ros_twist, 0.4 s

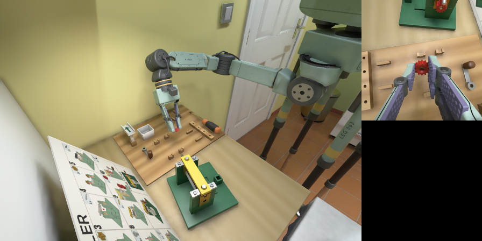R 723 -77 106, -8 53 -84, 98 20 3, 21. Base. Camera 845 415 532, -22 -75 -62, -96 29 -1

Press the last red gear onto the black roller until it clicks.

twist: {linear: {x: 0.046, y: 0.183, z: 0.043}, angular: {x: 1.29, y: 0.29, z: -0.15}}
gripper: {position: 0.000}
cmd_vel: {linear: {x: 0.000, y: 0.000}, angular: {z: 0.000}}
